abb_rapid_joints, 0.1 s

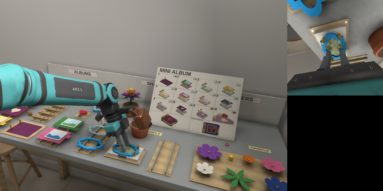R joints 21 -15 129 -25 65 91, 427 -231 42, -7 -37 -92, 98 -20 0, 26. Camera -315 -360 595, 91 8 -40, 11 -99 5
MoveAbsJ [21.1,-15.3,128.6,-24.6,64.7,90.9], vmax, fine, tool0;
g_MoveTo 25.8;

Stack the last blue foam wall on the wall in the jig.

MoveAbsJ [17.1,-16.7,126.8,-24.7,69.3,93.4], vmax, fine, tool0;
